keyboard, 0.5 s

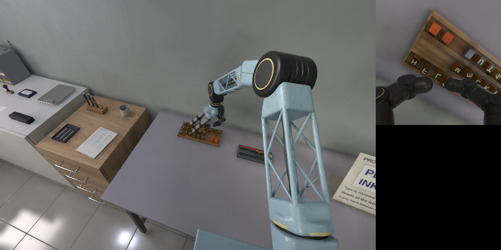R 146 817 769, -2 100 1, -97 -2 -22, 16, tips 0 -21 158, 30 124 157, 0 19 161, -30 125 157. Camera 1645, 0 72 69, 100 0 0

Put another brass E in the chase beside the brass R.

> a65 f13 w40 q37 l1
